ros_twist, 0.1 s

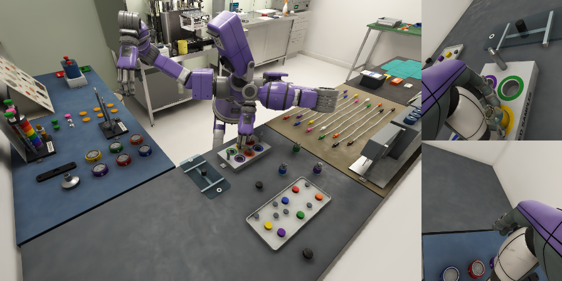R 402 -418 307, 0 0 -100, 100 0 0, 96, tips 15 -12 123, 21 106 124, 4 106 125, -13 107 122. L 411 7 49, 0 0 -100, -99 12 0, 25, tips 15 -27 124, 24 -67 125, 6 -67 125, -10 -43 56. Base. Camera 1146 -97 672, -77 -3 -64, -5 100 1

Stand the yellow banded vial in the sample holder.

right_twist: {linear: {x: 0.000, y: 0.000, z: 0.000}, angular: {x: 0.00, y: 0.00, z: 0.00}}
right_gripper: {position: 0.096}
right_thumb: {thumb_x: 0.000, thumb_y: 0.000, thumb_z: 0.000}
right_index: {index_x: 0.000, index_y: 0.000, index_z: 0.000}
right_middle: {middle_x: 0.000, middle_y: 0.000, middle_z: 0.000}
right_ring: {ring_x: 0.000, ring_y: 0.000, ring_z: 0.000}
left_twist: {linear: {x: 0.000, y: 0.000, z: 0.000}, angular: {x: 0.00, y: 0.00, z: 0.00}}
left_gripper: {position: 0.028}
left_thumb: {thumb_x: 0.000, thumb_y: 0.019, thumb_z: 0.001}
left_index: {index_x: 0.000, index_y: -0.011, index_z: 0.001}
left_middle: {middle_x: 0.000, middle_y: -0.020, middle_z: 0.001}
left_ring: {ring_x: 0.000, ring_y: 0.000, ring_z: 0.000}
cmd_vel: {linear: {x: 0.000, y: 0.000}, angular: {z: 0.00}}
